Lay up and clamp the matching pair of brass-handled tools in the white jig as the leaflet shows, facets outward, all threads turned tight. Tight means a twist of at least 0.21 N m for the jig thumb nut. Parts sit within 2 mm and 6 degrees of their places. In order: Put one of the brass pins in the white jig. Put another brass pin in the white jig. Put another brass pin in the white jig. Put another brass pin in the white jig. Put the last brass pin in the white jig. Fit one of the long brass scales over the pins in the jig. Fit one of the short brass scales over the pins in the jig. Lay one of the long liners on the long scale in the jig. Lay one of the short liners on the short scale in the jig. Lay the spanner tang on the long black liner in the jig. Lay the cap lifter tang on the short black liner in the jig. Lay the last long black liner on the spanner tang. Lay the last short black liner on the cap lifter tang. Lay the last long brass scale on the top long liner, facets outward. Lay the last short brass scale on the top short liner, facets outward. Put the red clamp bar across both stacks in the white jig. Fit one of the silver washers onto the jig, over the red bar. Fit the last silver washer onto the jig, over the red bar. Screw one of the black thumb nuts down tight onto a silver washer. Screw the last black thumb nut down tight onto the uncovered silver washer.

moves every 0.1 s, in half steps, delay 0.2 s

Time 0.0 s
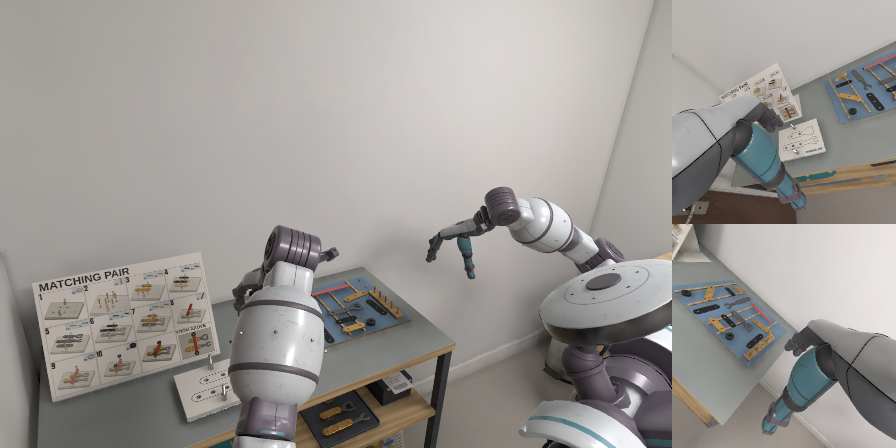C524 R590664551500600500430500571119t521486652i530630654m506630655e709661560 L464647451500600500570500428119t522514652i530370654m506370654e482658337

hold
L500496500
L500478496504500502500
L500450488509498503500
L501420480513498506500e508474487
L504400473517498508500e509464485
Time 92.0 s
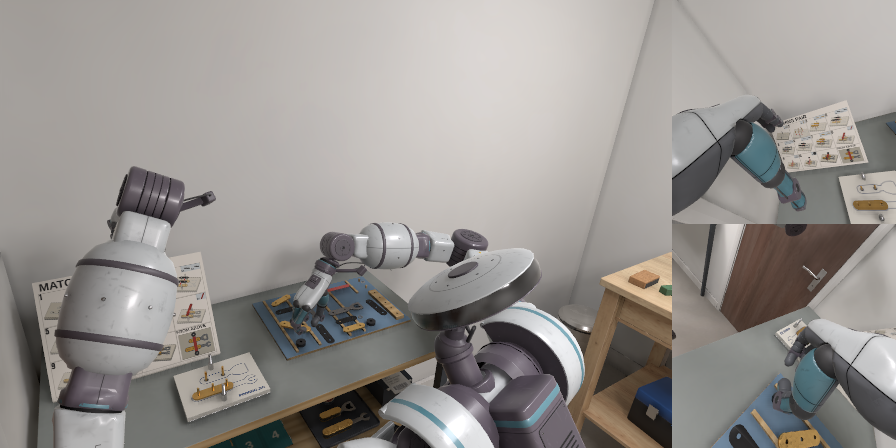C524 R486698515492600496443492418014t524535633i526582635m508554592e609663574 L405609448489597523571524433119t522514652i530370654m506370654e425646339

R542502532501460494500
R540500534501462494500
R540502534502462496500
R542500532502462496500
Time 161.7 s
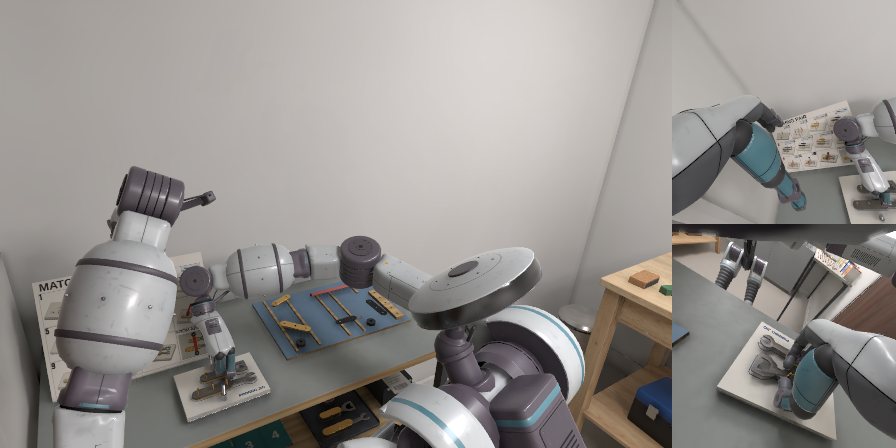C524 R430713484503600502547500412009t524536633i526576636m509555579e519651528 L405609448489597523571524433119t522514652i530370654m506370654e425646339

Rt500498500
hold
hold
R500498500
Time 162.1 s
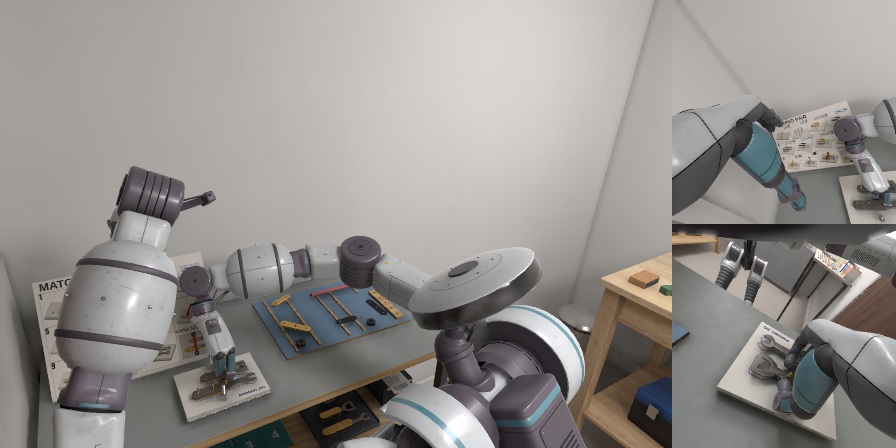C524 R430713484503600502547500412014t524534633i526580635m509555579e519651528 L405609448489597523571524433119t522514652i530370654m506370654e425646339

R500484500e502508503
R500466500e499510503
R500444500i500501500m500499504e496510500
R500428500t500501500m500499508e495494496
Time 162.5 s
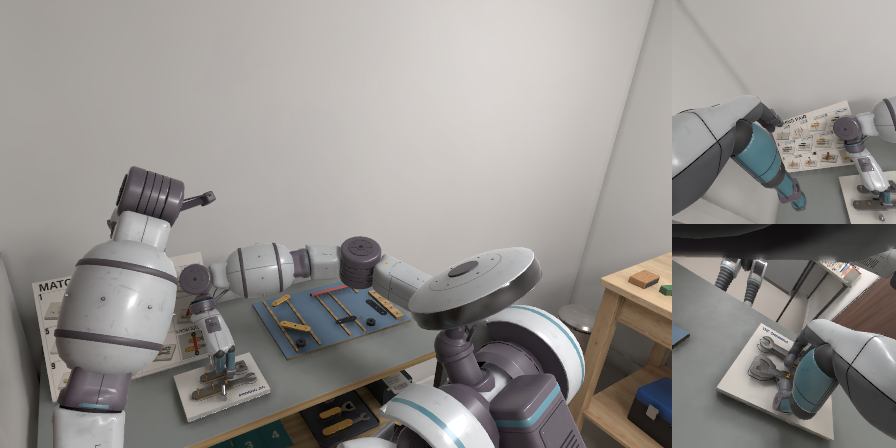C524 R430709484503600502547500412014t524534633i526580636m509555579e519652529 L405609448489597523571524433119t522514652i530370654m506370654e425646339

R500432500m500499509
R500448500m500500508
R500474500
Rm500501503
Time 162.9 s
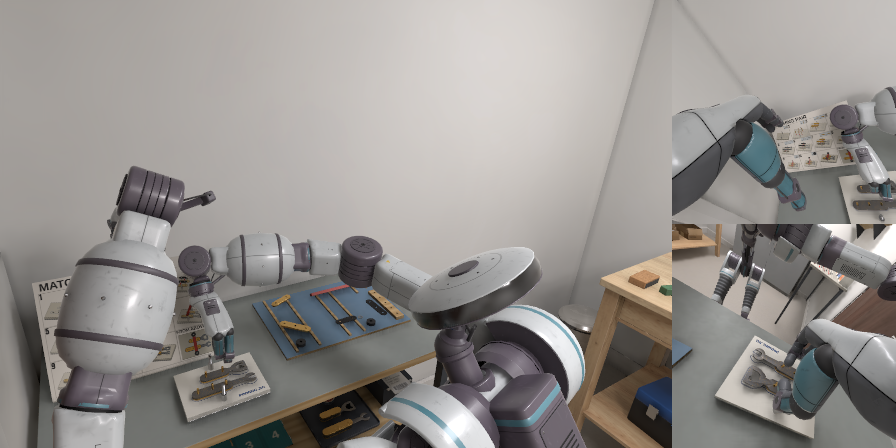C524 R430696484502600502547500412013t524534633i526581636m509554589e519649528 L405609448489597523571524433119t522514652i530370654m506370654e426646339

hold
Rm500500501
hold
Rt501497505i499505507m499500506
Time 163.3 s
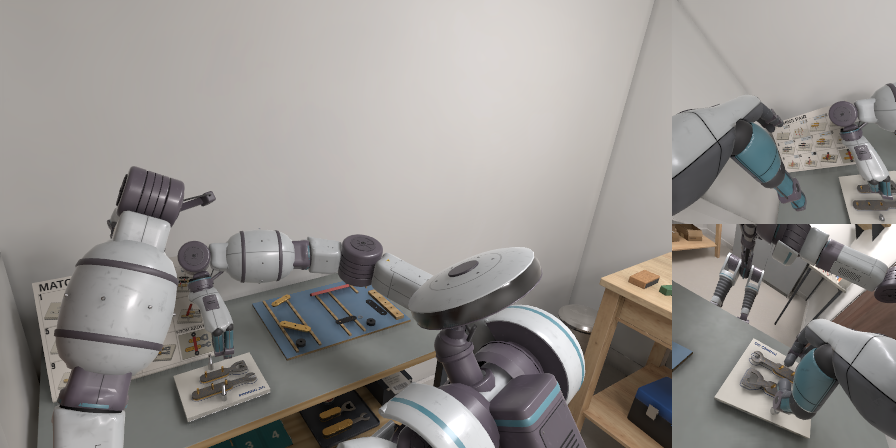C524 R430695484503600502547500412013t524534633i526581636m509554592e519649528 L405609448489597523571524433119t522514652i530370654m506370654e426646339

Rt501484516i500520517m499502525
R500500500t500467519i503536518m498527550
Rt501460512i505538509m500567552
Rt499469502i506521501m502563532
Rt497485498i506510498m503544509
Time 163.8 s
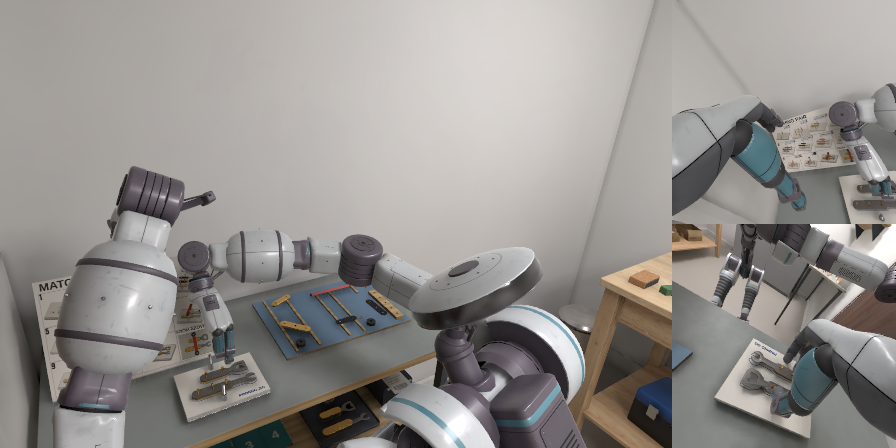C524 R430695484503600502547500412061t524509652i527612655m506568635e519649528 L405609448489597523571524433119t522514652i530370654m506370654e426646339

Rt497494499i504504499m501519500
hold
hold
hold
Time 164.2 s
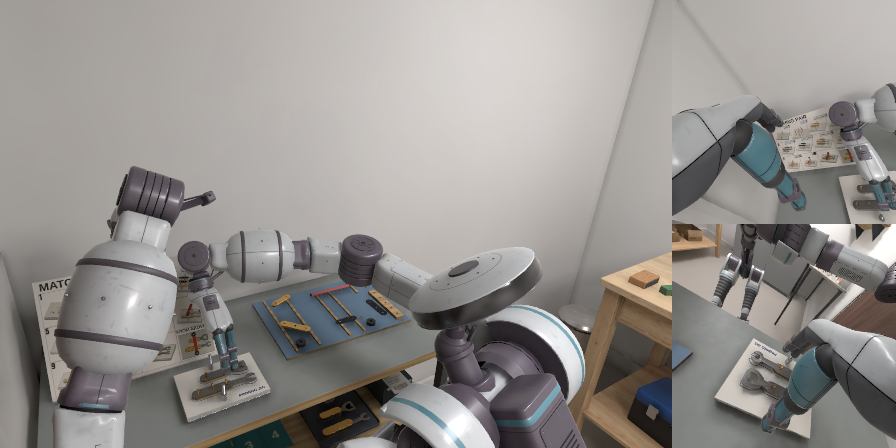C524 R430695484503600502547500412119t522487652i533627655m509628655e519649528 L405609448489597523571524433119t522514652i530370654m506370654e426646339

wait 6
R500496500t500502501i500499500
R504478502t500510502i500496501m500496500
R510460508i500495501m500495500
R527456523500504500500i500494501m500495500e529474527
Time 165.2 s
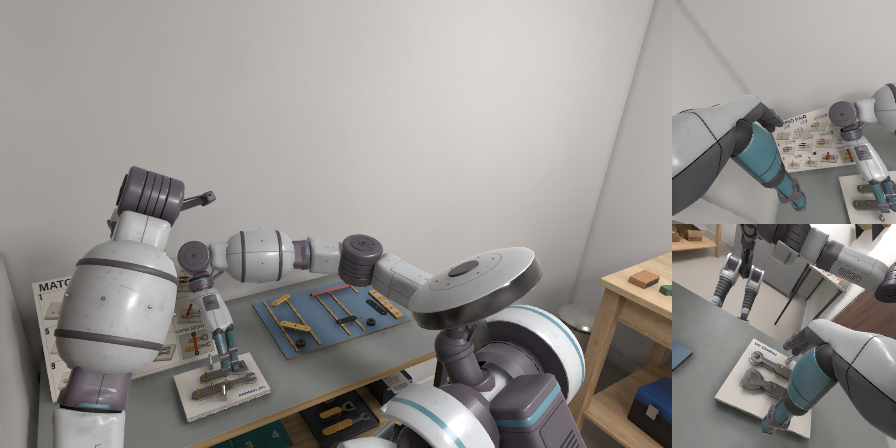C524 R430694484503600502547500412119t522487652i534628654m509629655e519648528 L405609448489597523571524433119t522514652i530370654m506370654e426646339

R544464536500510500500t500504500i500495500m500495500e551476550
R556478547500518500500i500496500m500495500e566484567
R558490551500522500500t500503500i500497500m500495500e573490570
R558494551500524500500t500503500i500496500m500495500e579492568
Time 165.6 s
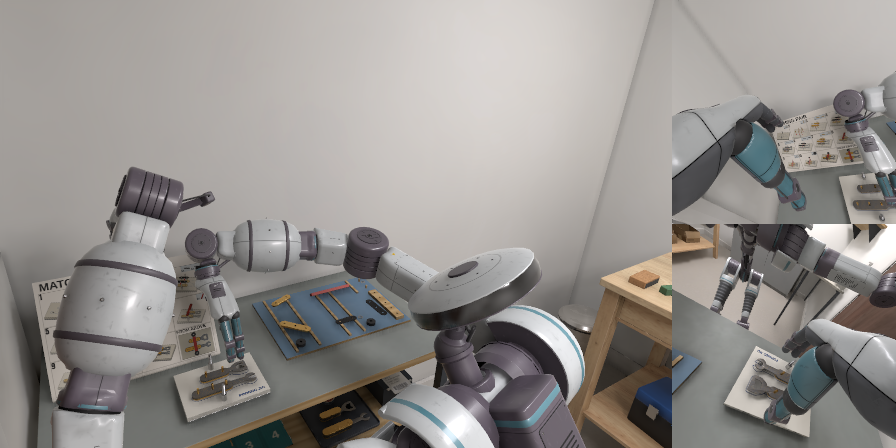C524 R437686490502600502543501410104t522498654i533621655m509623655e529644537 L405609448489597523571524433119t522514652i530370654m506370654e425647339

R559500548498522501500t500503500m500495500e577502565
R559500548498522501500t500503500i500497500m501495500e582504561
R560500549499524498500t499503500i500497500m501495500e580498555
R560498549499524498500t499503500i500497500m500495500e582496550
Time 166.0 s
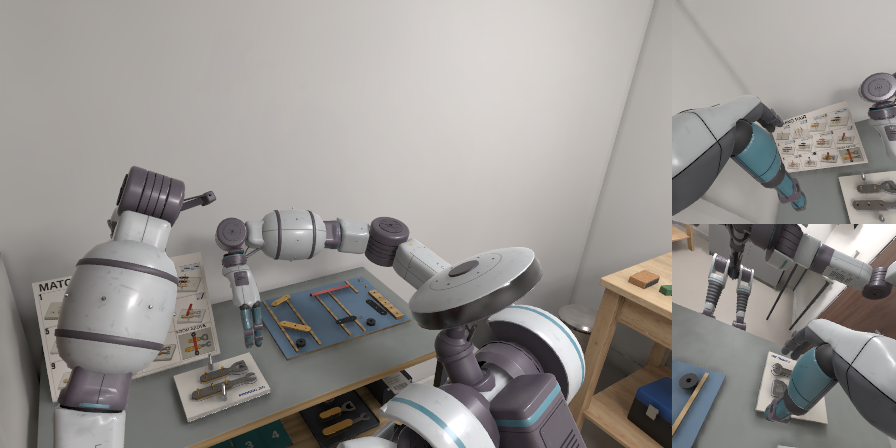C524 R449686500502600502527502404095t522501654i533616655m509616654e546643551 L405609448489597523571524433119t522514652i530370654m506370654e426646339

R560500549500524500500t500503500i500497500m500495500e582502547
R557500549498522501500i500497500m500495500e586500542
R557500549498522501500t500503500i500497500m500495500
R560500549500524500500i500497500m500495500
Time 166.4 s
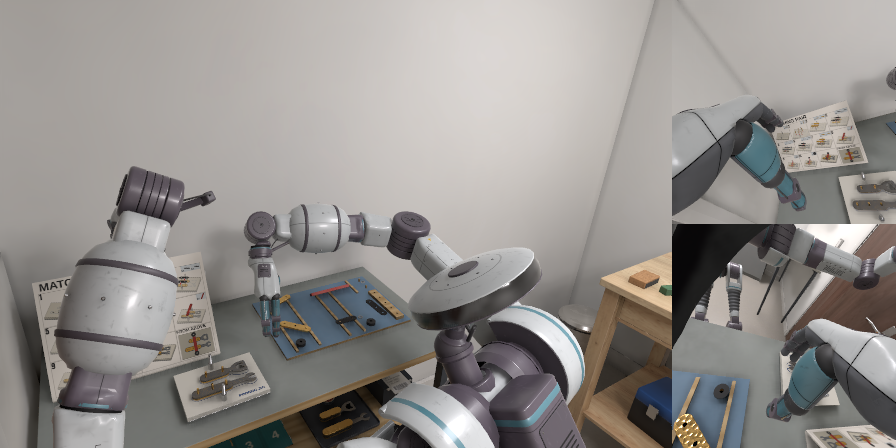C524 R462686511502600502509502400086t521505654i533613655m509610654e563642561 L405609448489597523571524433119t522514652i530370654m506370654e425646339

R560500549500524500500t500503500i500497500m500495500e586502531
R558500551500522500500t500503500i500497500m500495500e583500525
R559498548499522498500i500497500m500495500e585500522
R559500548500524500500t500503500i500496500m500495500e586502519
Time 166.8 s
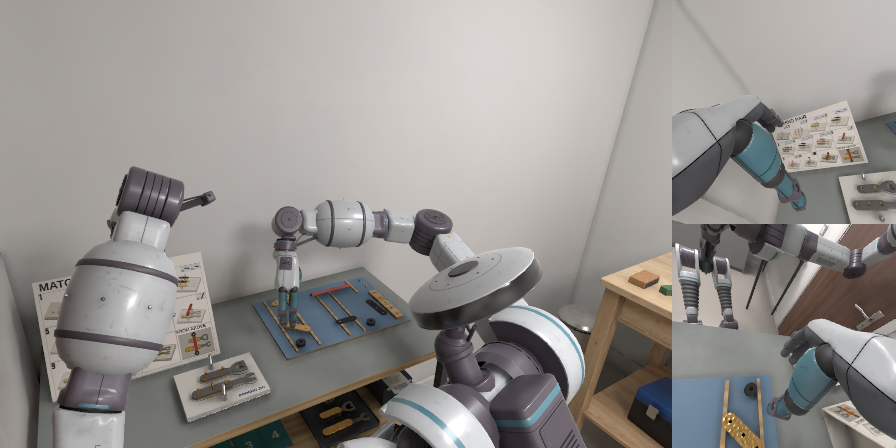C524 R474686521502600502492502400078t521508654i533609655m509603655e582643567 L405609448489597523571524433119t522514652i530370654m506370654e425646339

R560500549500524500500t500503500m500495500e586504516
R560500549500522500500t500503500i500496500m500495500e584506513
R559498548498522501500t500503500i500496500m500495500e586504509
R559502548500524500500t500504500i500496500m500495500e584504506
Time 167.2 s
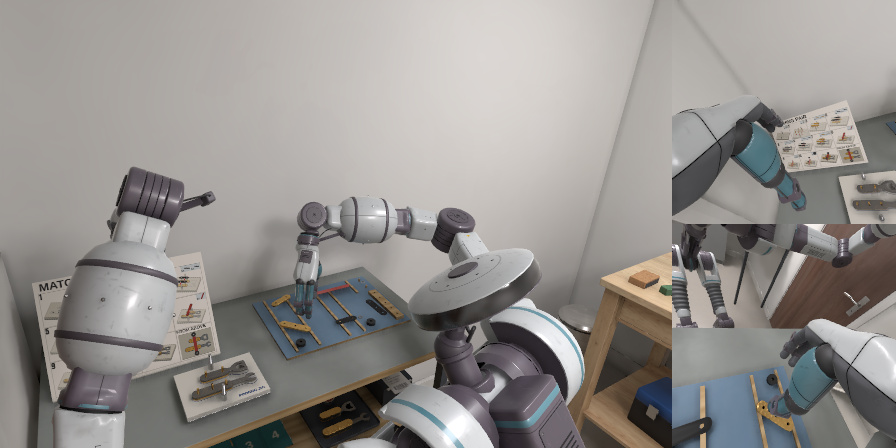C524 R487686532502600501475502403070t521511654i533605655m509597655e600644571 L405609448489597523571524433119t522514652i530370654m506370654e425646339

R558500551500524500500i500496500m500495500e585506503
R558498551500524500500t500504500i500495500m500495500e583506499
R559500548500522500500t500504500i500495500m500495500
R559502548500522500500t500504500i500495500m500495500
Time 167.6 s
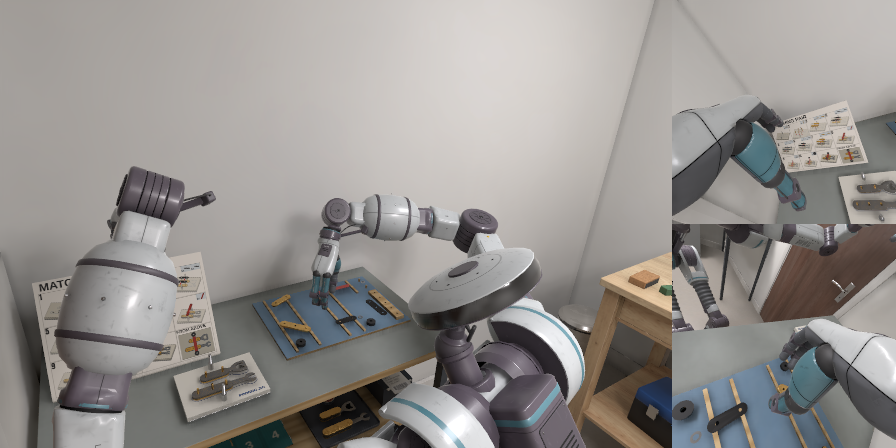C524 R499686542501600501459501409060t521515654i533599655m509591655e618645572 L405609448489597523571524433119t522514652i530370654m506370654e426646339

R559500548500522500500t500505500i500495500m500495500
R560500549500524500500t500505500i501494500m500495500e578506488
R560498549500524500500t500505500i501494500m500495500e574504486
R559498548500524500500t500506500i500494500m500495500e571512485
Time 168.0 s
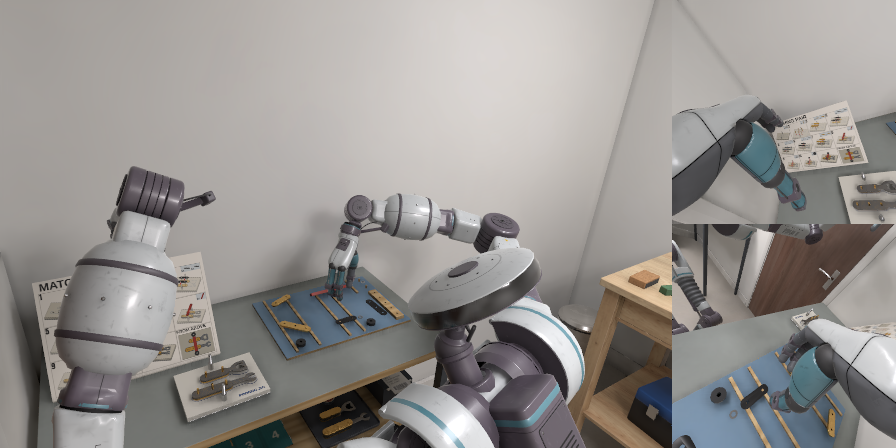C524 R512686552501600500444501417048t521520654i533593655m509584655e635648570 L405609448489597523571524433119t522514652i530370654m506370654e425646339

R559502548500522500500t500506500i500494500m500495500e570516484
R560504549500522500500t500506500i500494500m500495500e566512481
R557508549501524502500t500506500i500494500m500495500e565514480
R555522545501524502500t500506500i500493500m500495500e563518479
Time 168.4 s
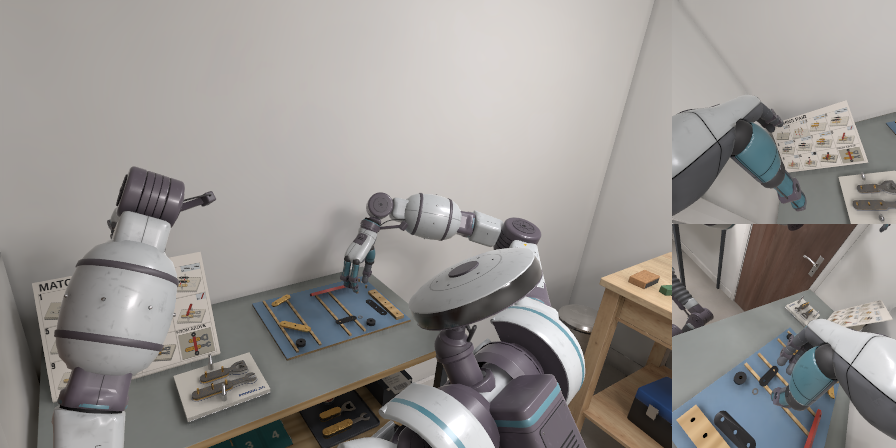C524 R524686562501600500431501428034t522527654i534585655m509578655e650650566 L405609448489597523571524433119t522514652i530370654m506370654e425646339

R549534540500522500500t500506500i500493500m500495500
R536552527500520500500t500506500i500493500m500495500
R520566516500516500500t500507500i500493500m500495500
R507574507500510500500t500507500i500493500m500494500
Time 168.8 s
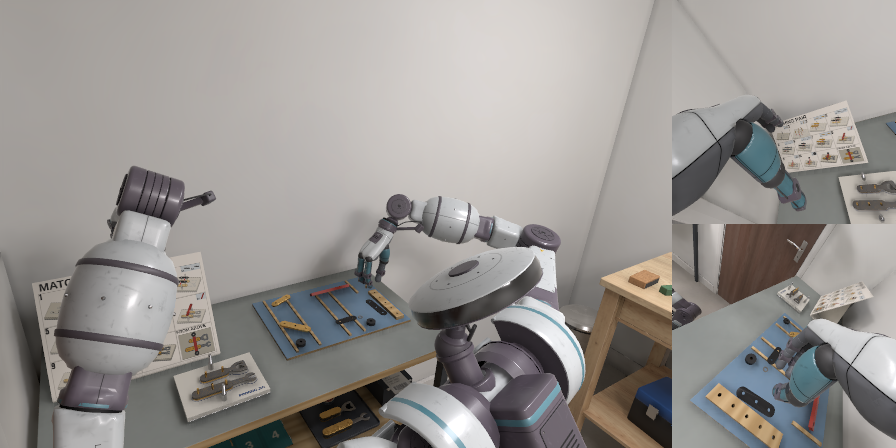C524 R535691572500600500419500441019t522534654i534576655m509571655e662655562 L405609448489597523571524433119t522514652i530370654m506370654e426646339

R501570502t500507499i500493499
R500554500t500507499i500493499
R502534499t500506500
R502516499
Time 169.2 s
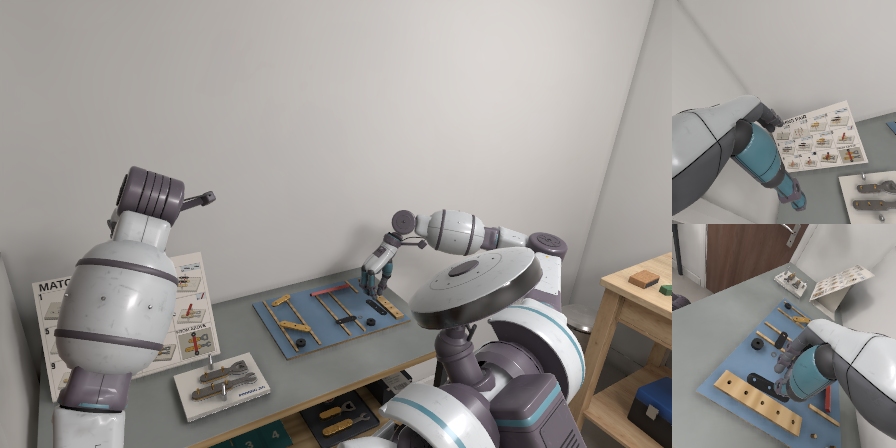C524 R537706573500600499416500446003t522543653i534568655m509565655e665659561 L405609448489597523571524433119t522514652i530370654m506370654e426646339

Rt499504500
Rt500501499m500499499
Rt500507498i499497499m500497498
Rt501514495i498493498m499493497
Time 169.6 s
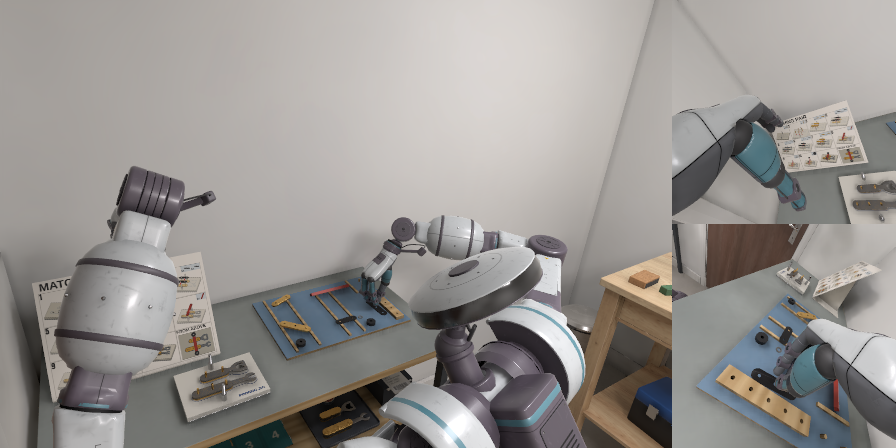C524 R537709573500600500416500446000t521548653i534564654m509565655e665660561 L405609448489597523571524433119t522514652i530370654m506370654e426646339

R500510500t502521492i497490496m499490495
R500520500t502514495i498493497m499493497e500498500
R501524502t501506498i499497499m500498499
R501520502t500499500i500501500m500501500
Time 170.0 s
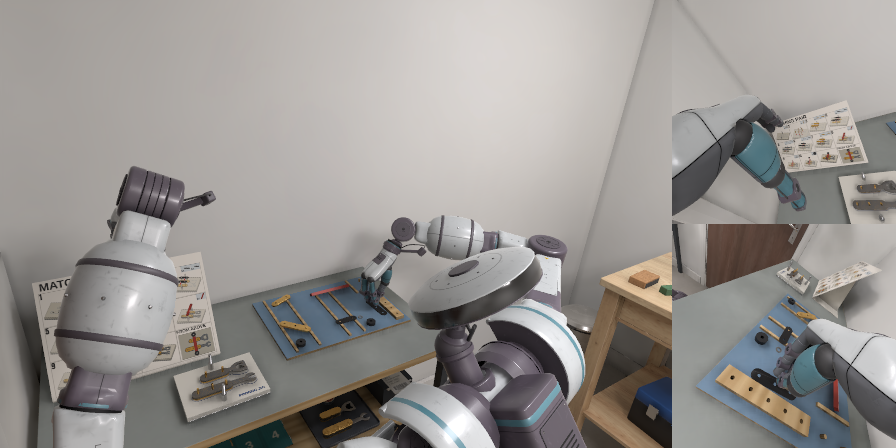C524 R537710573500600500416500446000t521552652i533562654m509562653e665660561 L405609448489597523571524433119t522514652i530370654m506370654e426646339

R500512500m500501500
hold
Rt501508497i499496498m499496498
Rt502517494i498492497m499492496
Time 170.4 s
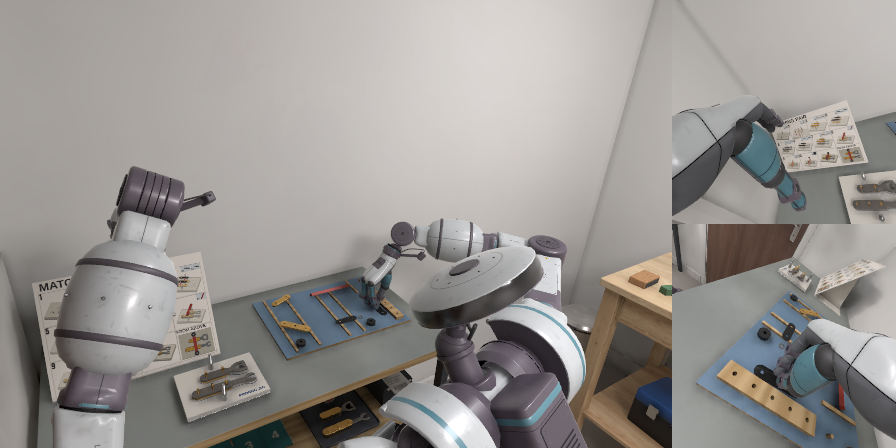C524 R537713573500600500416500446000t521550652i533564654m509563654e665660561 L405609448489597523571524433119t522514652i530370654m506370654e426646338

Rt503521492i498490496m499491495
R493504497
R488504493
R485504491t502518493
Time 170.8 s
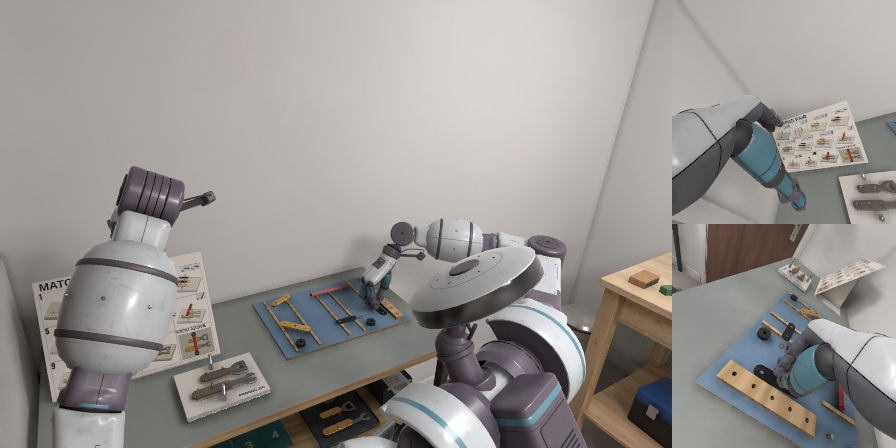C524 R537713573500600500416500446000t522553652i534562654m508562653e665660561 L405609448489597523571524433119t522514652i530370654m506370654e426646338

R485502491
R490496495
R497488499500504500500
R504482502500514500500
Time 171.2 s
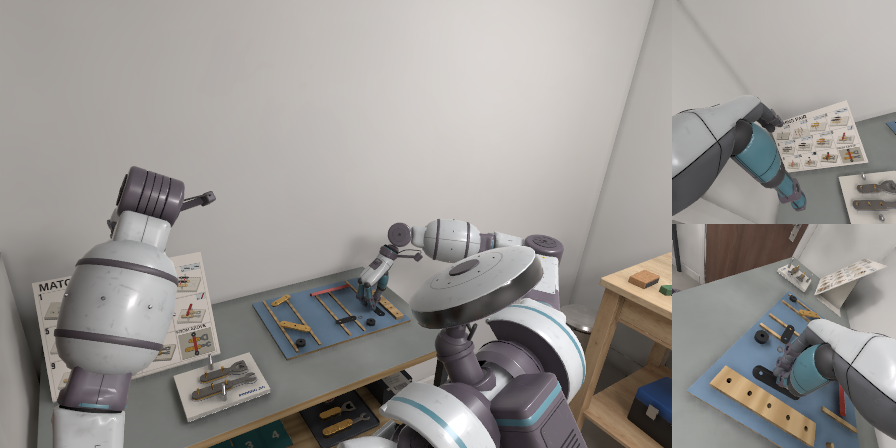C524 R534713571500600500416500446000t522553652i534562654m508562653e663660562 L405609448489597523571524433119t522514652i530370654m506370654e426646338

R507484503500524500500t502512496i497494498m500494498
R508486505502528499500t500504498i499498499m500498499
R508486505502526499500t500497500i500501500m500501501
R504490502500516500500t500498500m499502501
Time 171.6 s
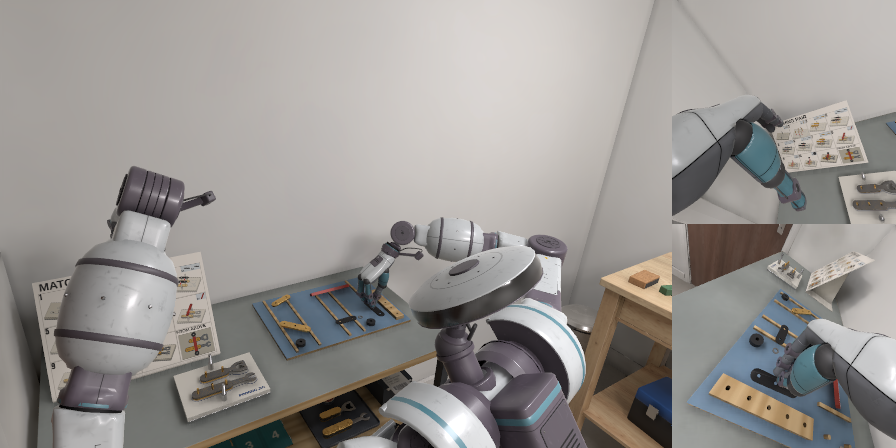C524 R535710572501600500409501459000t522552652i533563654m509562654e666660561 L405609448489597523571524433119t522514652i530370654m506370654e426646338

hold
Rm500501500
Ri500499500
R501502502
R500510504500502500500t500498500i500502500m500502500
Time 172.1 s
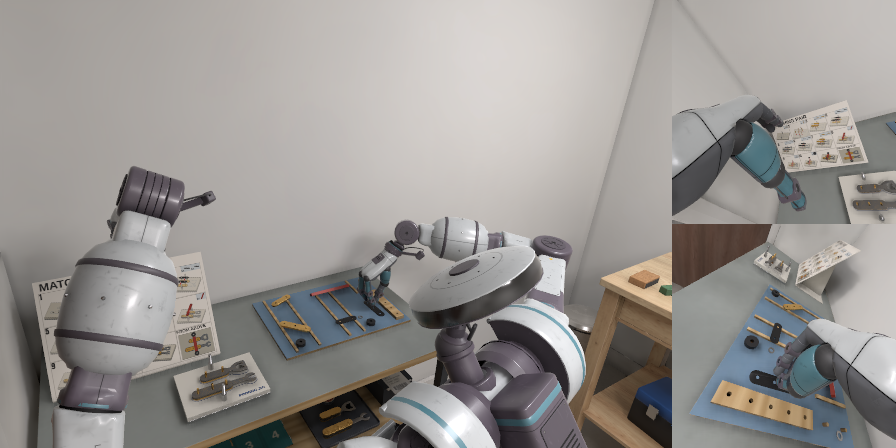C524 R535709572501600500406501465000t522550652i534564654m508564654e668660560 L405609448489597523571524433119t522514652i530370654m506370654e426646338

R499518506500504500500t500495501i500507501m501507501
R500514504t500492501i501510501m501510500
R501506502i500508500
Rm500504500
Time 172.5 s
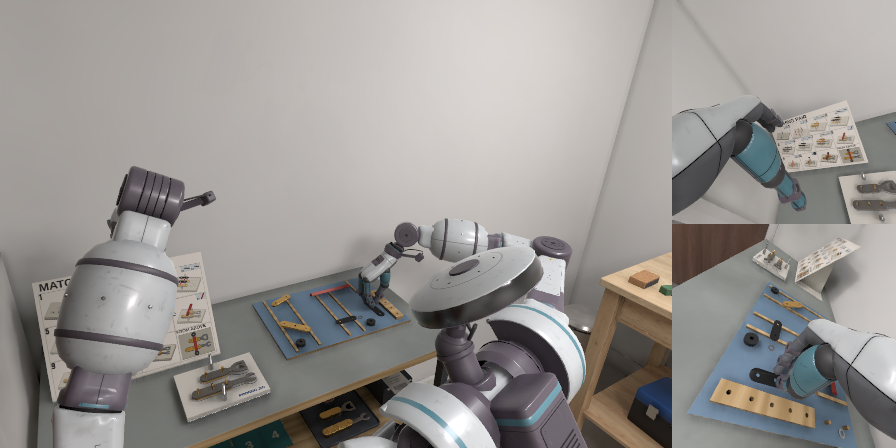C524 R535711573501600500406501467005t521546653i534570655m509570654e668660560 L405609448489597523571524433119t522514652i530370654m506370654e426646338

hold
R500508500e500494500 Le500502500
R500516500
R500512500
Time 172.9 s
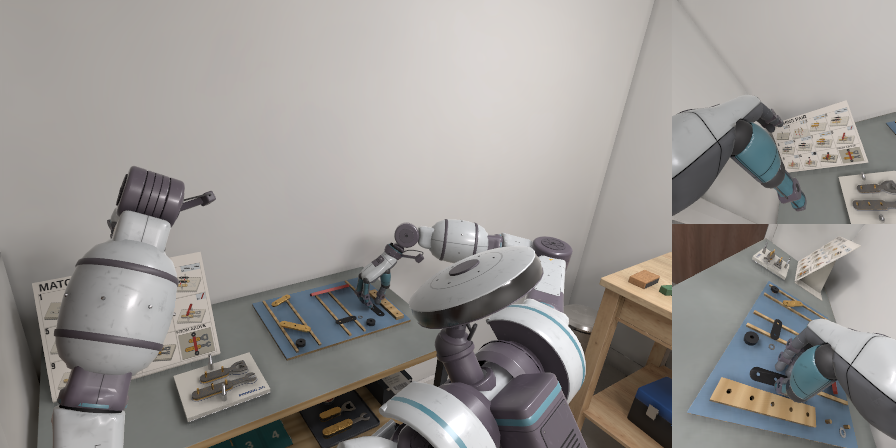C524 R536712573501600500406501467012t521542653i534574654m509574654e668660560 L405609448489597523571524433119t522514652i530370654m506370654e426646338

hold
hold
hold
Rt500501500i500499500m500499500
Rt500505500i500495500m500496500
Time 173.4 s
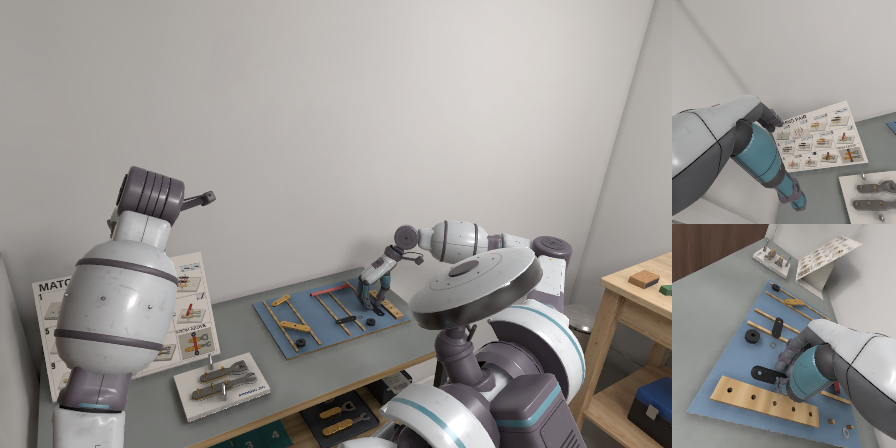C524 R536713573501600500406501467012t521542653i534574654m509574654e668660560 L405609448489597523571524433119t522514652i530370654m506370654e426646338

hold
Rt500504500i499495500m500496501
Rt500499500i499495500m500497501
Ri500495500m500496501
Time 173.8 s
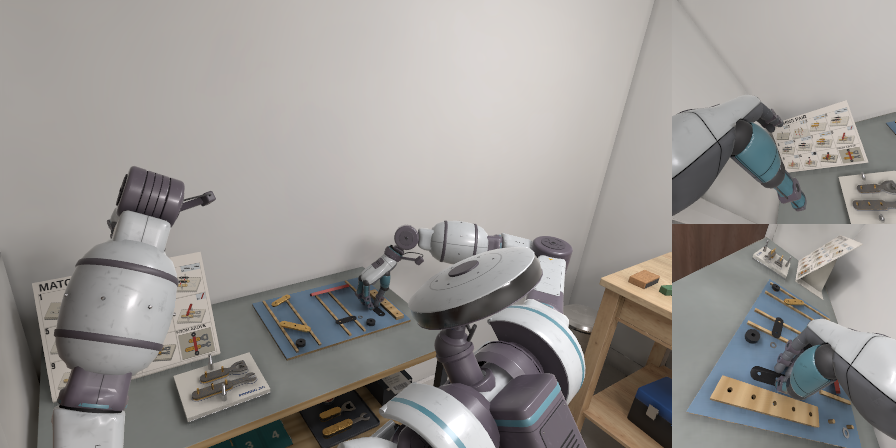C524 R536713573501600500406501467003t522546653i534569655m509569654e668660560 L405609448489597523571524433119t522514652i530370654m506370654e426646339

Rt500501500i500499500m500501501
Rt500506498i500499499m500500499
R500502500t501510498i499498499m500499499
R498494501
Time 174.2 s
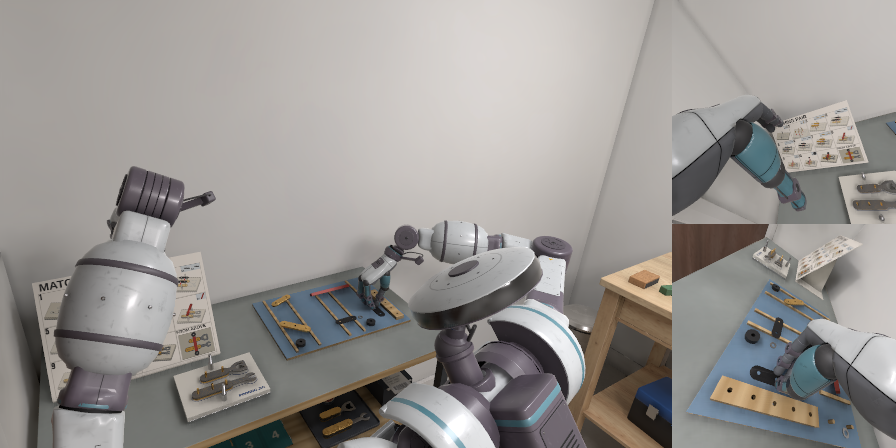C524 R536713573501600500406501467000t521546653i534566654m509566654e668660560 L405609448489597523571524433119t522514652i530370654m506370654e426646339

R498484501
R500474500
R500470500
R500480500
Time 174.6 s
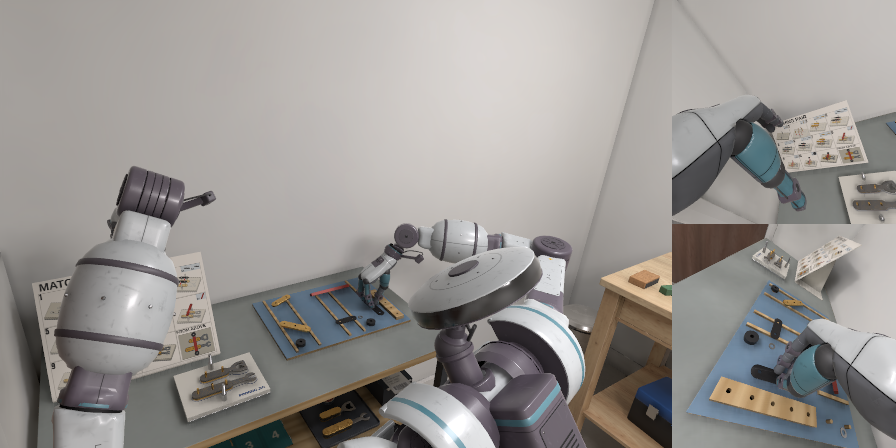C524 R535710573501600500406501467000t521549653i534568655m509565653e668660560 L405609448489597523571524433119t522514652i530370654m506370654e426646339

hold
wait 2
R500500500
R500486500
R500464500
